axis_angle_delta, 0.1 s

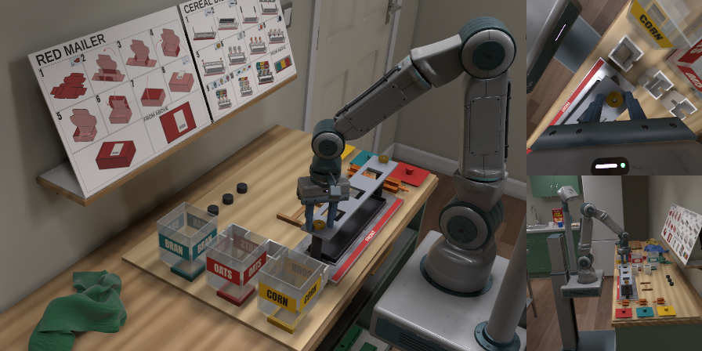R 360 134 158, 0 0 -100, 68 74 0, 41. Base. Camera -115 1111 967, 46 -71 -54, -82 -57 4

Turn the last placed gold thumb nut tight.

position: 0.0 0.0 0.0; rotation: 0.00 0.00 1.00 31.2
base: 0.0 0.0 0.0
